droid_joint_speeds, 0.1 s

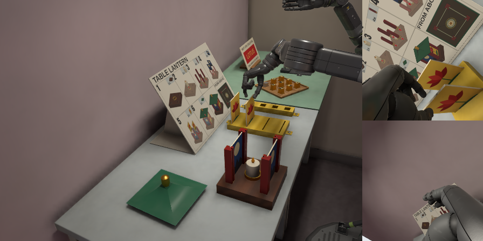R joints 39 56 6 115 -83 53 -101, 443 -253 491, 16 99 3, 99 -17 3, 96, tips 15 -12 123, 21 106 124, 4 106 125, -13 107 122, -28 104 102. L joints 100 1 -108 75 61 -87 68, 558 11 153, 0 45 -89, -100 1 0, 10, tips 15 -29 125, 15 -65 125, 7 -43 74, -10 -40 66, -21 -39 59. Torso joints 381. Base. Camera 199 1169 725, 46 -74 -49, -87 -48 -9

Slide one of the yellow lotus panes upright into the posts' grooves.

[-0.01, 0.00, 0.01, -0.01, 0.01, 0.00, -0.01, 0.00, 0.000, 0.000, 0.000, 0.000, 0.000, 0.000, 0.000, 0.000, 0.000, 0.000, 0.000, 0.000, 0.000, 0.000, 0.000, -0.16, -0.03, -0.07, -0.05, -0.13, 0.08, 0.08, 0.90, 0.000, 0.000, 0.000, 0.000, 0.000, 0.000, 0.000, 0.000, 0.000, 0.000, 0.000, 0.000, 0.000, 0.000, 0.000, 0.000, 0.000, 0.000, 0.00]
